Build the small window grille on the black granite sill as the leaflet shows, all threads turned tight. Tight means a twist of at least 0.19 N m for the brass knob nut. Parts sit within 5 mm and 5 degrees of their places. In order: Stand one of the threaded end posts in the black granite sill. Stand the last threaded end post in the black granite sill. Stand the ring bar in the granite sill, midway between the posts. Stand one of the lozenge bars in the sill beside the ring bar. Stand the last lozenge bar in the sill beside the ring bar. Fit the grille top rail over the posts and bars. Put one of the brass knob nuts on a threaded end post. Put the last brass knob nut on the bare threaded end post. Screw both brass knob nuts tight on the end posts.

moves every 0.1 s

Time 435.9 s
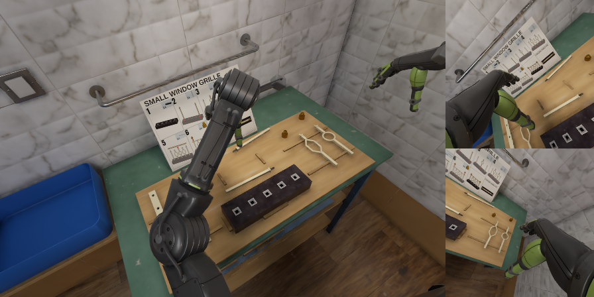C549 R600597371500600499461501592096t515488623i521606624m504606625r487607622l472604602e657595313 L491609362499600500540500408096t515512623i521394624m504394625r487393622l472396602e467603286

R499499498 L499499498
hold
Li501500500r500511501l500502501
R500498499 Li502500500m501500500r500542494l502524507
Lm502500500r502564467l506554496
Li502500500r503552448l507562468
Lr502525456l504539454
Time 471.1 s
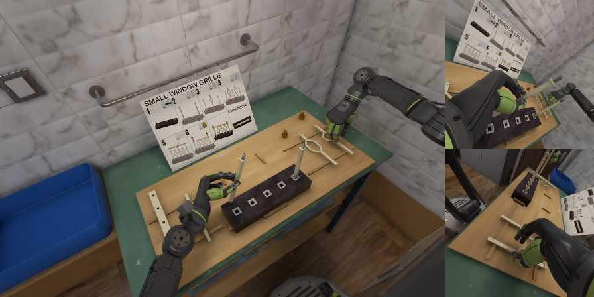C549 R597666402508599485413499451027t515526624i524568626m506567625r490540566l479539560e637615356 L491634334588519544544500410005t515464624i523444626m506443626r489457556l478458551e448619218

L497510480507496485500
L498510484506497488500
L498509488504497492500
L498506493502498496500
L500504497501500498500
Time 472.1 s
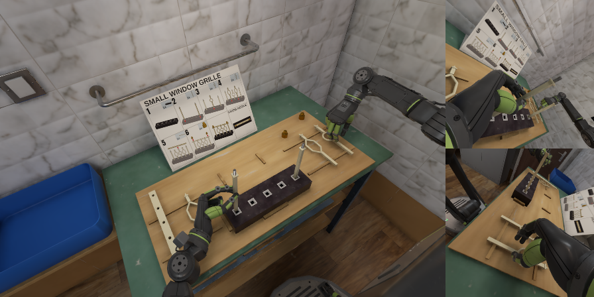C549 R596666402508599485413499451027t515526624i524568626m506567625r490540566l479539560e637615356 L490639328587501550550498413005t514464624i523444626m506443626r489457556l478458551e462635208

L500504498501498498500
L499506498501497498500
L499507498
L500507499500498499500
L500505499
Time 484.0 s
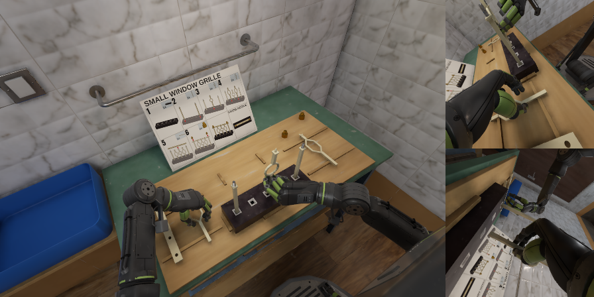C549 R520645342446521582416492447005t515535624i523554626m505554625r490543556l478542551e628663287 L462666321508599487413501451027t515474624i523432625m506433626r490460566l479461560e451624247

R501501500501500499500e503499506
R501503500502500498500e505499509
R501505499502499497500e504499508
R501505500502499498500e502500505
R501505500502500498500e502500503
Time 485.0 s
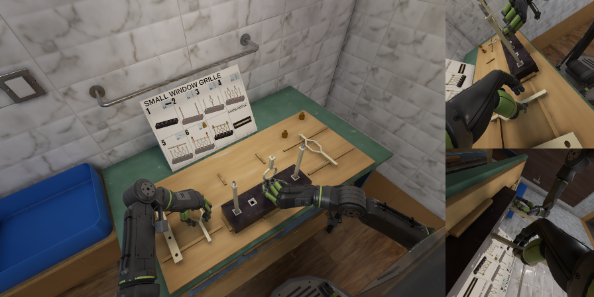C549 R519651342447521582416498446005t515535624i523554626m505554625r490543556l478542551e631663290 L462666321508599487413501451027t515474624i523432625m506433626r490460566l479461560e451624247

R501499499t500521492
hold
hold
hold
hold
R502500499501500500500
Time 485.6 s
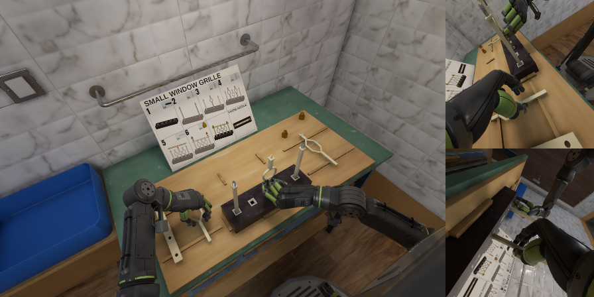C549 R519651342447521582416498446005t515535624i523554626m505554625r490543556l478542551e630663290 L462666321508599487413501451027t515474624i523432625m506433626r490460566l479461560e451624247

R501502499502500499500
R501507499
R501510499501500500500
R501512499501500500500
R501512500
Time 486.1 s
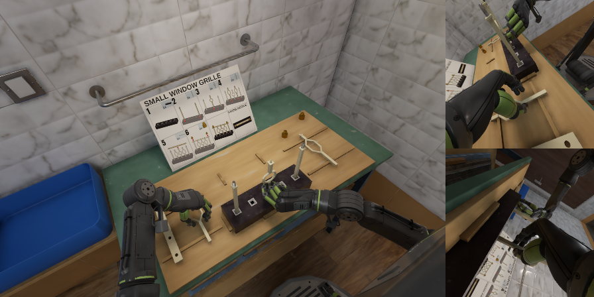C549 R519655341447519583416500446005t515535624i523554626m505554625r490543556l478542551e632662289 L462666321508599487413501451027t515474624i523432625m506433626r490460566l479461560e451624247

R501510500
R501506500
hold
R502500499
hold
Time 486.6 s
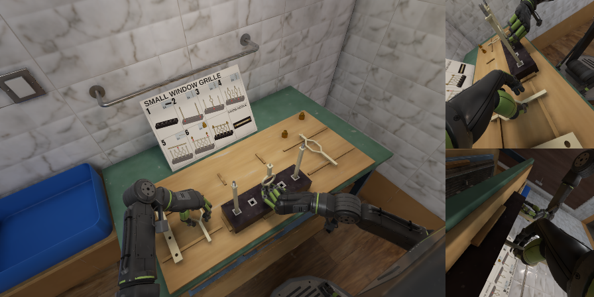C549 R519659342447519583416500446005t514535624i523554626m505554625r490543556l478542551e633662289 L462666321508599487413501451027t515474624i523432625m506433626r490460566l479461560e451624247

hold
Rt500516494i498491496m500493496
Rt500506499i500497499m500497499
R502499499t500499500i500501500m500501500
Rt500497500i500503500m500503500
Rt500495500i500505500m500505500
Rt500492500i500512500m500510500r500498503l500499504
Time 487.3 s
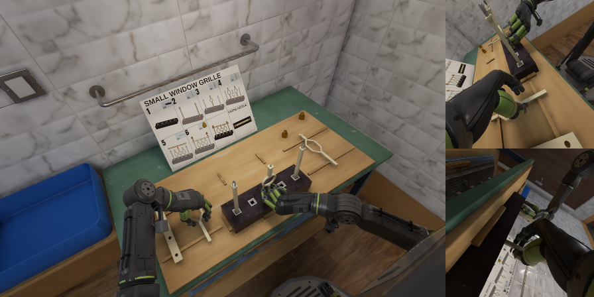C549 R519659341447519583416500446010t514532624i523557626m505557625r490543556l478542551e633662289 L462666321508599487413501451027t515474624i523432625m506433626r490460566l479461560e451624247

Rt501495500i500509500m501508500r500497504l500499503
Rt501499500i500505500r500498507l501498506
Rl500500503
Rr500500504l500501503
R501499499l500500502
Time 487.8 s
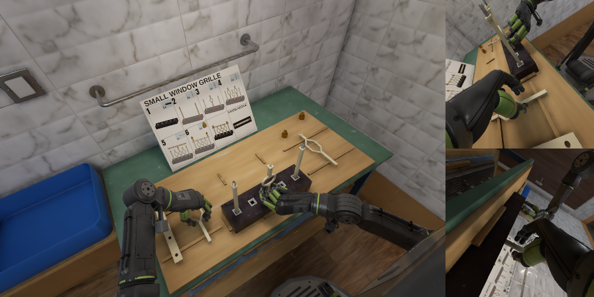C549 R519659341447519583416500446023t515528624i523566626m506566625r490540563l478540557e633662289 L462666321508599487413501451027t515474624i523432625m506433626r490460566l479461560e451624247

Rr500500502
Rr500500502
Rl501500501
Rl501500501
hold
Rl500499501
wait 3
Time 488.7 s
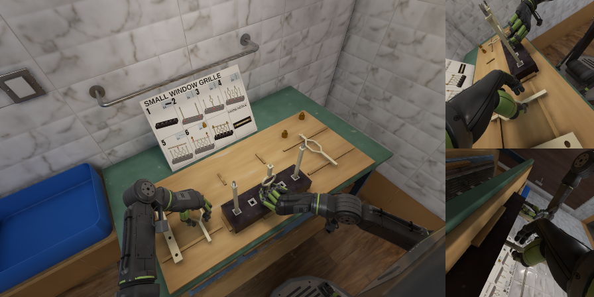C549 R519659341447519583416500446023t515528624i523566626m506566625r490540566l478539560e633662289 L462666321508599487413501451027t515474624i523432625m506433626r490460566l479461560e451624247

R503499497 L501502500500500501500
R505498493 L501505500
R510496489499500499500 L501509500500500501500
R514495487497500498500t500498500i500502499m500502500 L501512501
R519495491492500495500 L501512500499500501500
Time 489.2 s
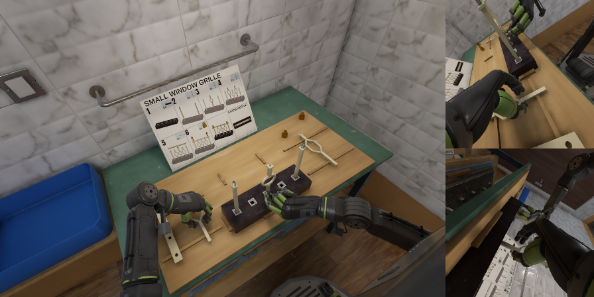C549 R524658336447524582416501446024t515527624i523566625m506567625r490540566l478539560e636661285 L462671322507599487413499451027t515474624i523432625m506433626r490460566l479461560e452625248

R522496497487500492500t500498500i500502500e507498501 L502510500t500495500i500505500m500506499
R525498504481501489500 L502507500
R527499510478501487500 L501505500i500505500m500506500
R529499513477500487500 Lt500496500i500505500m500504500
R531499515476500486500e502494540 Lt500496500i500505500m500504500
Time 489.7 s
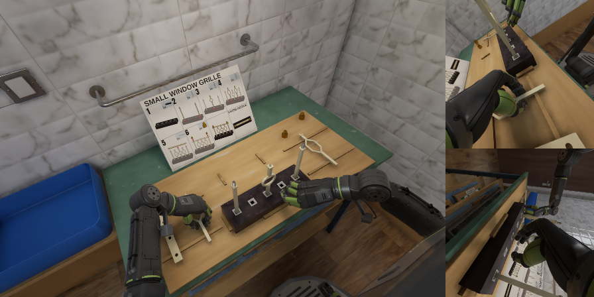C549 R538658340458562566416499446027t515526624i523568626m506568625r490540566l478539560e639660295 L462675322507599486413499451014t515468624i523439625m506440625r490460566l479461560e453626248

R536499518477501486500e504491541 Lt500496500i500505500m500505500
R540500522478501486500e510487541 Lt500496500i500505500m500505500
R545500527478501487500e515482539 Lt500496500i500505500m500505500
R549499532478501487500e517478536 Lt500501500i500506500m500499500
R549499534479500487500e515477534 Lt500494498i500503499m500503498
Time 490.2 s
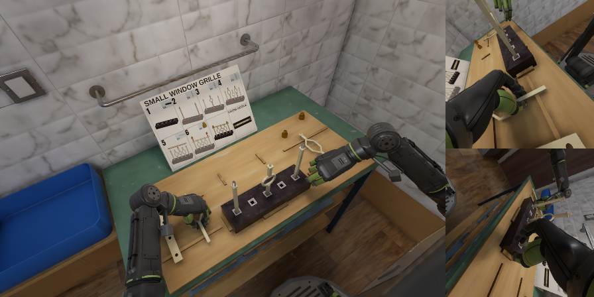C549 R563660353479592533414499448027t515526624i523568626m506568625r490540566l478539560e645652316 L462674322506599486413499451008t515467625i524445626m507443626r490460566l479461560e453626248

R546499536479500488500e510477534 Lt501485495i499505497m499506496r500500498l500500498
R537500541480501488500e499478538 L501498499t502476491i498508495m499510495r500500497
R526501546480500488500e492473544 L501495499i498509496l501500497
R515502549481500488500e487465549 L500492499i497510496m499510495r500500497
R507504550484501489500e478465547 L500490500r500500497l501499497
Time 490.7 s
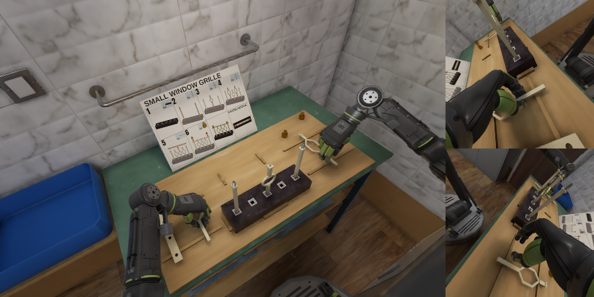C549 R579661377501600497414499449027t515526624i523568626m506568625r490540566l478539560e644637338 L462673322506599486413498451005t515464624i523444625m506444625r490460563l479461556e452626248

R503508542487501492500e476471537 L500488499
R501510531491501494500e477479526 L500485499t503479492m500511495r500500497l500500498
R501510517496500496500 L501486498i499511496r500499497l500500498
R500509506499500499500 L501490498
R501505500 L501494499r500499498l500499498
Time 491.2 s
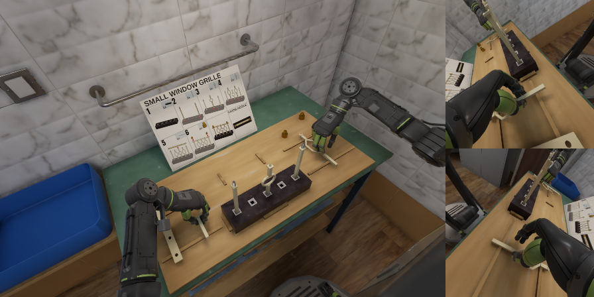C549 R579666388508598484414499450027t515526624i523568626m506568625r490540566l478539560e635628350 L462668322506599486413499451005t515464624i524445625m507444625r490460559l479460553e451624247

hold
Lr500499498
L500499499
Lr500499499l500499499
hold
R500499499
L500498499501500500500r499499499
hold
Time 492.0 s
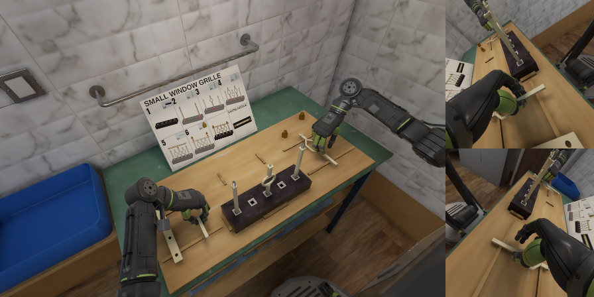C549 R579666388508598485414499450027t515526624i523568626m506568625r490540566l478539560e635628350 L462667322507599486413499451005t515464624i524445625m507444625r490458556l478458551e451624247

R500499498
L501499499
R500499499
L501498499
L501495499501500501500
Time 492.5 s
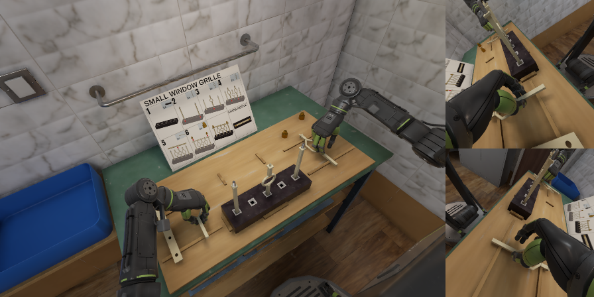C549 R579667388508598485414499450027t515526624i523568626m506568625r490540566l478539560e635628350 L462667322507599486413499451005t515464624i524445625m507444625r489458556l478458551e451624247

L502492498503500501500
L503490496506501502500
L506490495510502503500
L507490494514503504500
L508490493516503504500
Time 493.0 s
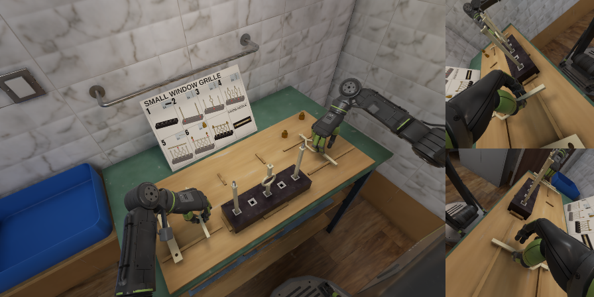C549 R579667388508598484414499450027t515526624i523568626m506568625r490540566l478539560e635628350 L464663321502600501412502453005t515464624i524445625m507444625r489458556l478458551e450624240

L509490493516503505500
L509491493517503505500
L509491493517503505500
L509491493517503505500
L509492493517503505500e500494472
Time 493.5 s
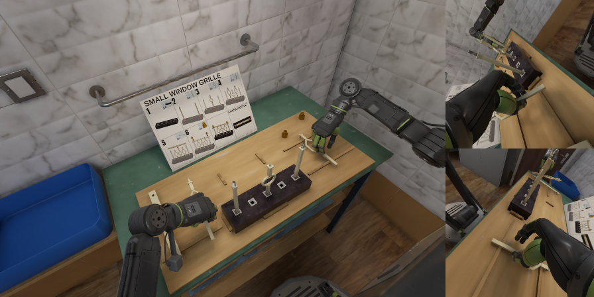C549 R579667388508598484414499450027t515526624i523568626m506568625r490540566l478539560e635628350 L468658319493594532409506460005t515464624i524445625m507444625r489458556l478458551e450624224

L509492493517503505500
L509492493518503505500
L509492493518503505500
L509492493517503505500
L509492494517503505500
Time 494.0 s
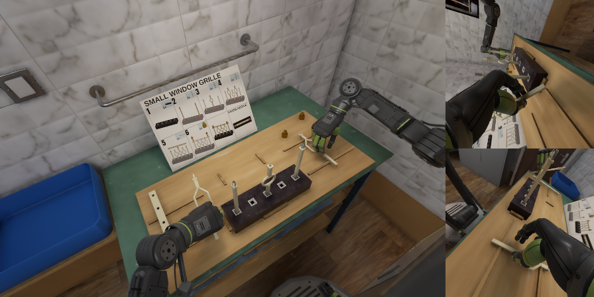C549 R579666388508598484414499450027t515526624i523568626m506568625r490540566l478539560e634628350 L473653317487578561406509468005t515464624i524445625m507444625r489458556l478458551e451620208

L508493494517504505500
L508493494517504505500
L509493495517503505500
L509493495517503505500
L509493494518503505500
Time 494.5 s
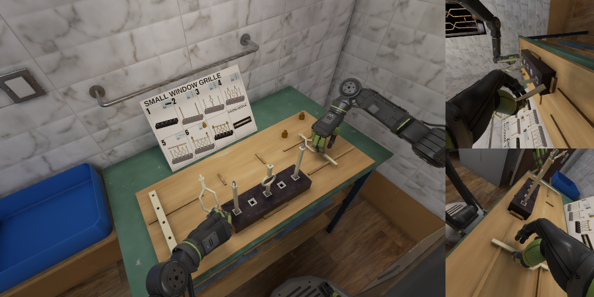C549 R579667388508598485414499450027t515526624i523568626m506568625r490540566l478539560e634628350 L477649315485553583403508477005t515464624i524445625m507444625r489458556l478458551e457621197

L509493494518503505500
L508493495517504506500e527525488
L509493496516503506500e527524492
L513495498514501505500e527523494
L520497501512500504500e523520497
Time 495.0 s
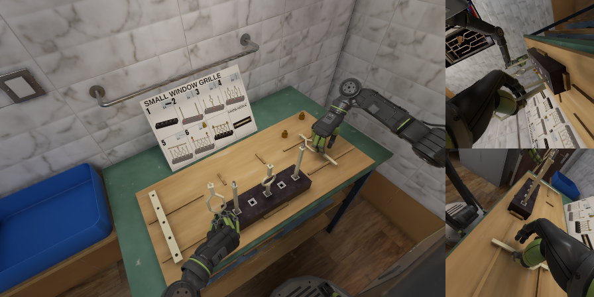C549 R579666388508598485414499450027t515526624i523568626m506568625r490540566l478539560e634628350 L482645313486527595401505484005t516464624i524445625m507445625r489458556l478458551e472634191

L527499504508498503500e516514500
L531502506504497501500e507508502
L532502509501495500500e497503507
L531502511500494500500t503479492m499511494r500499500e498507511
L526500514500493500500e518523515
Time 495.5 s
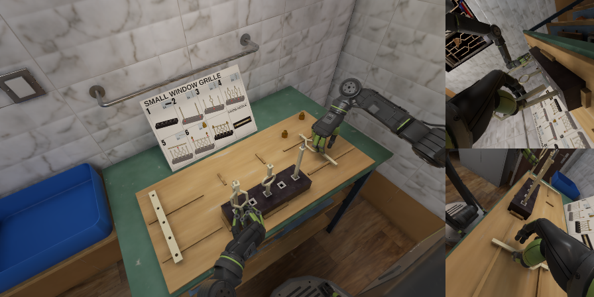C549 R579667388508598485414499450027t515526624i523568626m506568625r490540566l478539560e634628350 L498646318478517596403503477005t516464624i524445625m507445625r489457556l478458551e475639193

L520499517500492500500e542538518
L515500520500490500500e557542523
L512501526500488501500e566540531
L509502528500488501500e565532534
L506503523500490500500e548519528
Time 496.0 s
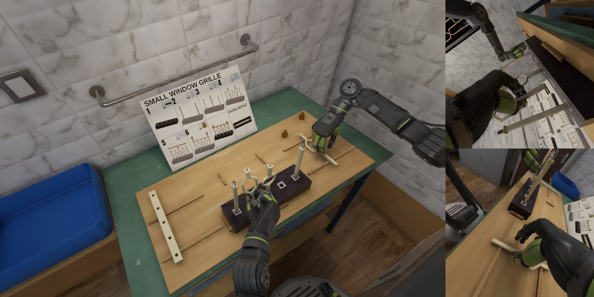C549 R579667388508598485414499450027t515526624i523568626m506568625r490540566l478539560e634628350 L505647331459516590409503458005t517464624i524444625m507445625r490457556l478458551e505659207

L503504514500493500500e526509517
L500504506500496500500e510503507
L499502500
hold
hold
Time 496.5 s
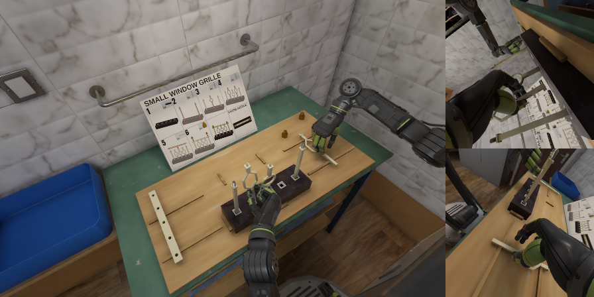C549 R579666388508598485414499450027t515526624i523568626m506568625r490540566l478539560e634628350 L506649335453516587412503452005t517464624i524444625m507445625r490457556l478458551e512661211

L500499499
hold
L500499499
L500500499500500501500
L499501498500500502500
L499502498500500503500
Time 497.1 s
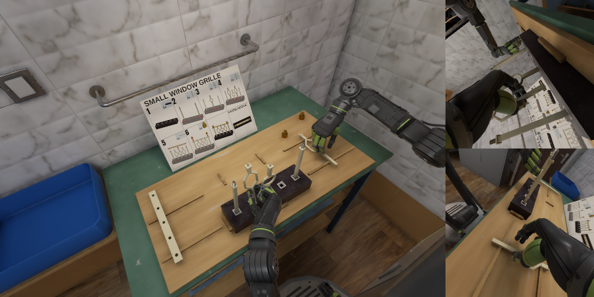C549 R579667388508598484414499450027t515526624i523568626m506568625r490540566l478539560e634628350 L506649335453516587412502452005t517464624i524444625m507445625r490457556l478458551e512661211

L499504498499500504500
L499505498499500503500
L499505498500500502500
L500504499500500502500
L500504499
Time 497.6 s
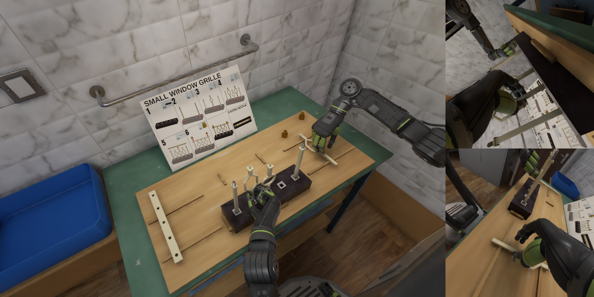C549 R579667388508598484414499450027t515526624i523568626m506568625r490540566l478539560e634628350 L506652335452514587412496452005t517464624i524444625m507445625r490457556l478458551e511661210

L500503499
hold
Lt501479492
hold
hold
L500501498
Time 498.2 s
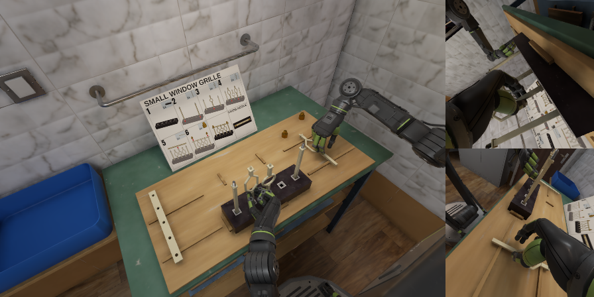C549 R579667388508598484414499450027t515526624i523568626m506568625r490540566l478539560e634628350 L506653335452514587412496452005t516464624i524444625m507445625r490457556l478458551e511661210

L500503498501500501500
L501507499
L501510499501500501500
L500512499
L500512498
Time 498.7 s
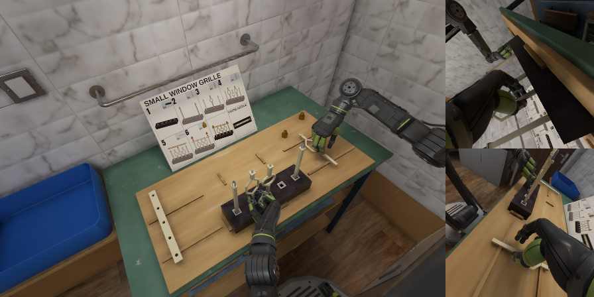C549 R579667388508598484414499450027t515526624i523568626m506568625r490540566l478539560e634628350 L506658335452512587412495452005t516464624i524444625m507445625r490457556l478458551e509660208

L500510498
L500506499
L499502499
hold
hold
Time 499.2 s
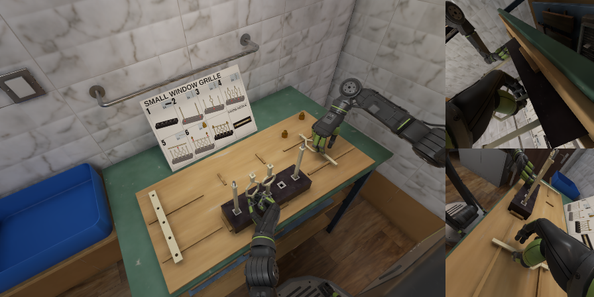C549 R579667388508598484414499450027t515526624i523568626m506568625r490540566l478539560e634628350 L506661335452512587412495452005t516465624i524444625m507445625r490457556l478458551e507660208

hold
Lt500489496i499505498m499505497
L500500498t501500500i500501500m500501500
Lt500502500i500498500m500498500
L500500498t500504500i500496500m500496500
Lt500507500i500491500m500490500r500501502l500501501
Lt500507500i500491500r500500504l500500503
Lt500503500i500494500m499494500r500501505l500501503
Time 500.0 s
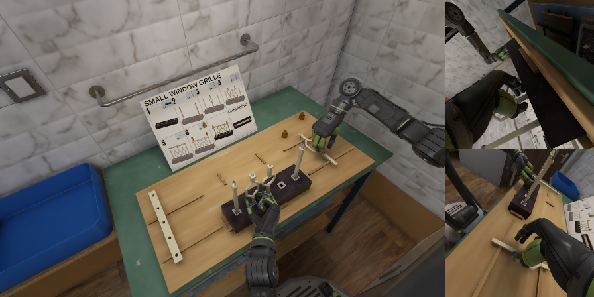C549 R579667388508598484414499450027t515526624i523568626m506568625r490540566l478539560e634628350 L506661334452513587412495452023t516473624i524435625m507435625r490457559l478459553e508660207

Li499498500r500501503l501502506
Lm499500500r500503504
Lt499499500r500502504l500500503
Ll501500502
Lr500500502
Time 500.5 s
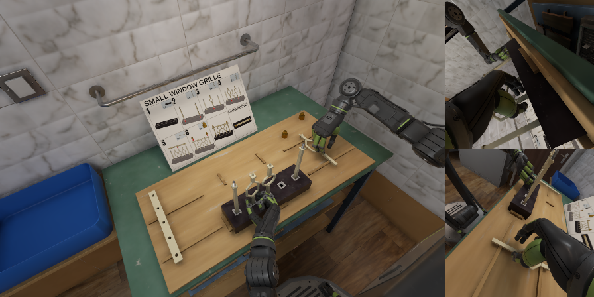C549 R579667388508598484414499450027t515526624i523568626m506568625r490540566l478539560e634628350 L506661334452513587412495452022t515472624i523434626m506435625r490460564l478461558e508660207

Lr500500502l501500501
Ll500500501
hold
hold
hold
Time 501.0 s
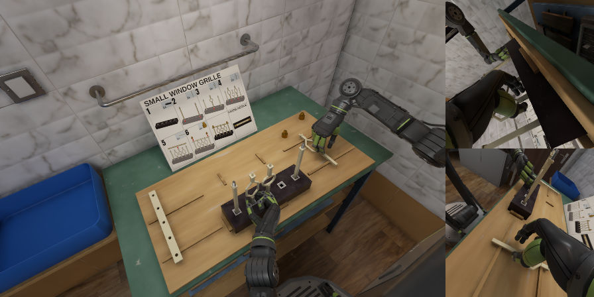C549 R579667388508598484414499450027t515526624i523568626m506568625r490540566l478539560e634628350 L506661334452512587412495452022t515472624i523434626m506435625r490460566l478461560e508660207

hold
hold
hold
hold
R500502499500500499500 L502498496
R500505499 L503498492
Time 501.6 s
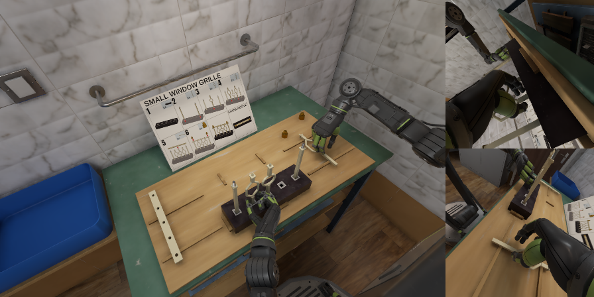C549 R580667388509598484414500450027t515526624i523568626m506568625r490540566l478539560e634628350 L507661334452512587412495452022t515472624i523434626m506435625r490460566l478461560e508659207

R500509499 L503497486499500500500
R501511499500501499500 L501495481497499499500t500506500i500494500m500494500e510495484
R500511498 L492493476493499496500t500508500i500493500m500493500e507494483
R500510498t500505500i500494500m500495500 L481492474488500493500e496493486
R499507499 L467492473483500490500m500497500e479493492
